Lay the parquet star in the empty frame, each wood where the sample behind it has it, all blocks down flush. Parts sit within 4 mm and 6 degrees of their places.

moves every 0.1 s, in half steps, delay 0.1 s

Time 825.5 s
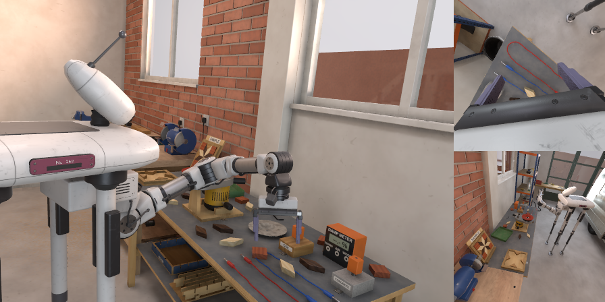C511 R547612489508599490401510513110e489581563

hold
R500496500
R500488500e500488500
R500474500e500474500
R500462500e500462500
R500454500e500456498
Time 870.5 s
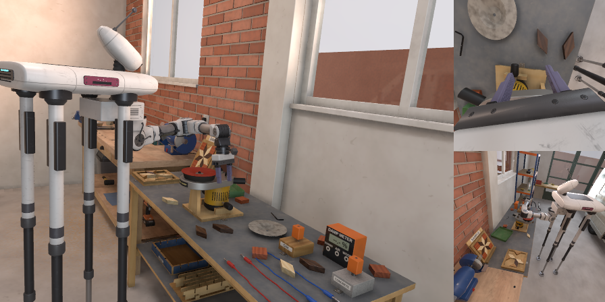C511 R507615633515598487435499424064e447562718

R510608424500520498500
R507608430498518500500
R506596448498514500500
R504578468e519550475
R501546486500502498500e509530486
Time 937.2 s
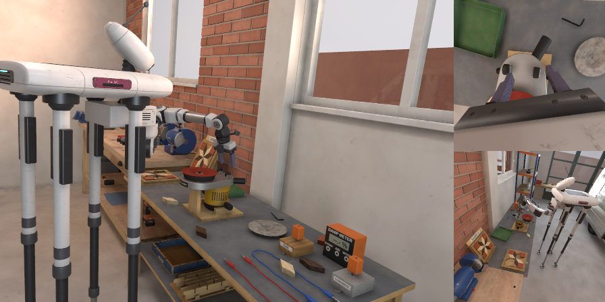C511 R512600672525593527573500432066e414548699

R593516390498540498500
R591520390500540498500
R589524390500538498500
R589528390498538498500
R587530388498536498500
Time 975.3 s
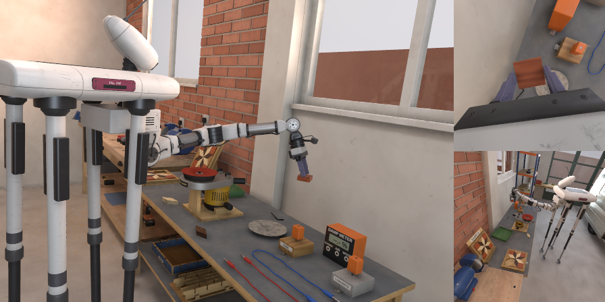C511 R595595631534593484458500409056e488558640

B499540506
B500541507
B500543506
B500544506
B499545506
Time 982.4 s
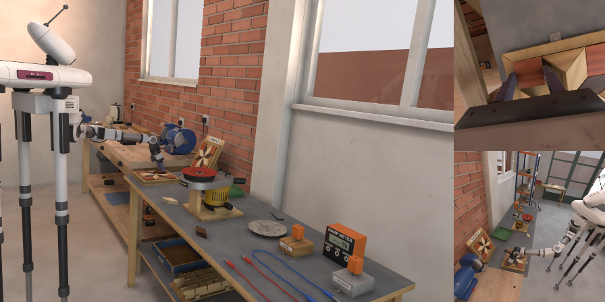C511 R402655819531593519552499415056e315587750

hold
hold
hold
hold
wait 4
R500476500
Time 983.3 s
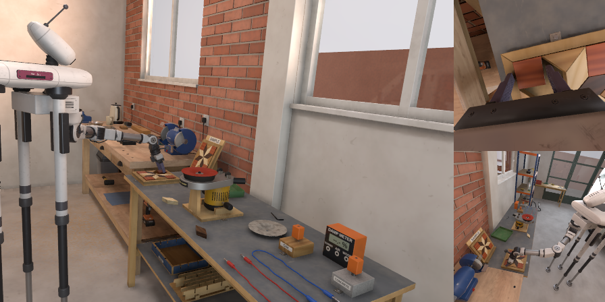C511 R402655819531593519552499415066e315587750

R502450494
R514434461500504500500
R530434421500508500500e466468502
R541444396500510500500e468474500
R546456386500512500500
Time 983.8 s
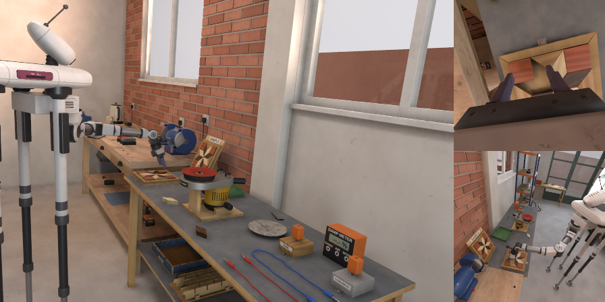C511 R405643811532593518550500414066e310581750

R546462382500514500500
R546462382500516500500
R546462382498518502500
R546462380498518502500
R548462380500518500500
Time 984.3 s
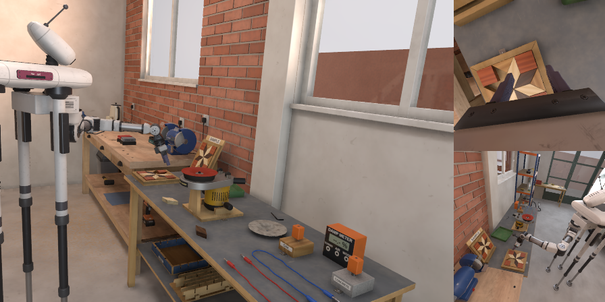C511 R417632781534593514539500408066e308574751

R546462382500520500500
R546462382498522500500
R546462382498522500500
R546462382500522500500
R546462382500522500500
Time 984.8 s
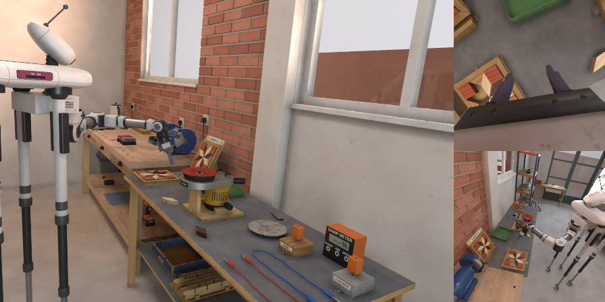C511 R429622749536593508521500402066e317568751

R546462382500522500500
R548462382500522500500
R546462384500522500500
R546462382498524500500e575488480
R546462382500524500500
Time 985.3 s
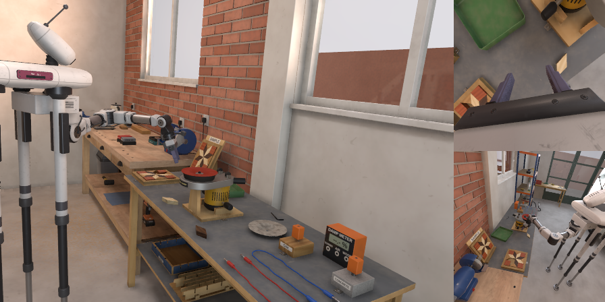C511 R441612718537593501502500400066e334561748

R546466382500524500500
R546466382500522500500
R548468382500522500500
R548472380500522500500
R548474380498524500500
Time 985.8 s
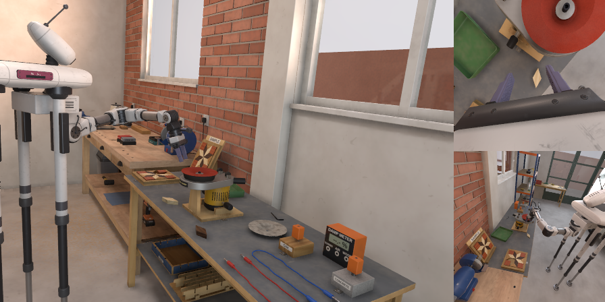C511 R454602686536593493480501402066e356556738

R546476380498522498500
R546480378500522498500
R548484378500520500500
R548486378500520500500
R548490378500520498500
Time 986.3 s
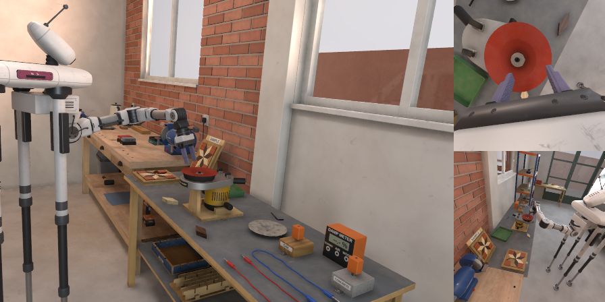C511 R466596654534593486461500408066e377553721

R548500380500518498500
R546522384498516500500
R543548390498514500500
R539576406500510498500
R532596421500508498500
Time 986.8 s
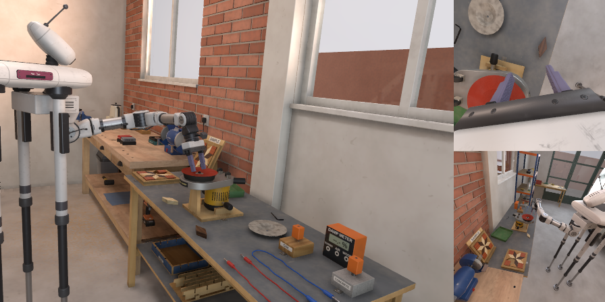C511 R478600623531593480447500415066e394556696

R527608435500506498500
R525616445498506498500
R520622453
R518622463500502500500
R511606477500502500500
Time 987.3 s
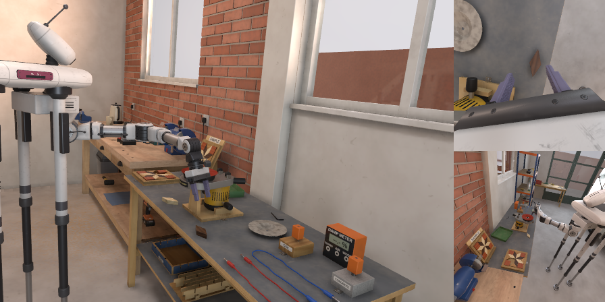C511 R485628605530593479442500419066e401570680

R504584490
R502550500
R502522502
hold
hold
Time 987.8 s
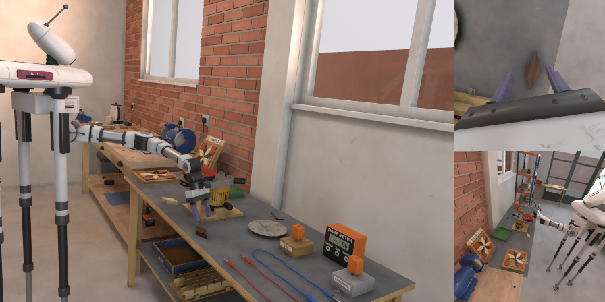C511 R486646602530593478441500419066e402580674

hold
R498512498
R496524496500498500500
R494536496
R496538498
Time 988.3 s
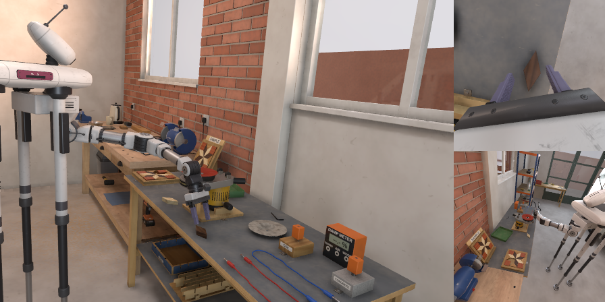C511 R486650601530593479442500419066e402581674

R498536498
R500528498
R500520500
R500512500
hold
